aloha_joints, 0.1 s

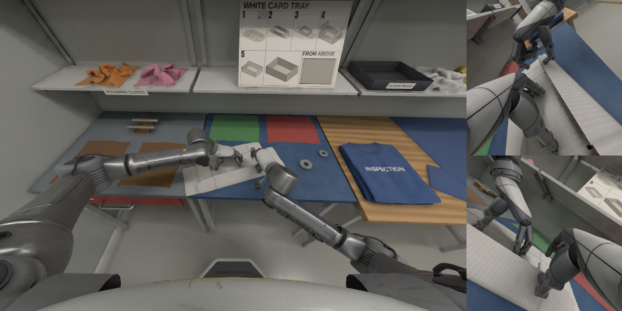R joints 12 30 -47 117 -17 -53 52, 578 -100 53, 44 14 -89, 85 27 46, 24, tips 15 24 121, 16 81 124, 6 47 80, -11 43 72. L joints 49 40 -69 106 59 -47 0, 579 24 16, 2 -2 -100, -29 96 -3, 104, tips 9 9 133, 25 -108 136, 5 -113 135, -11 -113 132. Torso joints 725. Base. Head 0 50. Camera 129 0 639, 64 0 -77, 0 -100 0
[0.862, 0.703, -1.198, 1.856, 1.035, -0.817, -0.005, 1.00, 0.009, 0.009, 0.133, 0.025, -0.108, 0.136, 0.005, -0.113, 0.135, -0.011, -0.113, 0.132, 0.214, 0.531, -0.817, 2.046, -0.290, -0.923, 0.908, 0.23, 0.015, 0.024, 0.121, 0.016, 0.081, 0.124, 0.006, 0.047, 0.080, -0.011, 0.043, 0.072, 0.725, 0.000, 0.000, 0.000, 0.001, 0.873]

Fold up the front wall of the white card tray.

[0.870, 0.692, -1.212, 1.837, 1.051, -0.831, -0.014, 1.00, 0.009, 0.011, 0.132, 0.025, -0.113, 0.134, 0.008, -0.117, 0.135, -0.011, -0.113, 0.132, 0.220, 0.523, -0.814, 2.020, -0.291, -0.906, 0.910, 0.20, 0.016, 0.027, 0.121, 0.017, 0.080, 0.123, 0.006, 0.047, 0.080, -0.011, 0.043, 0.072, 0.724, 0.000, 0.000, 0.000, 0.002, 0.873]
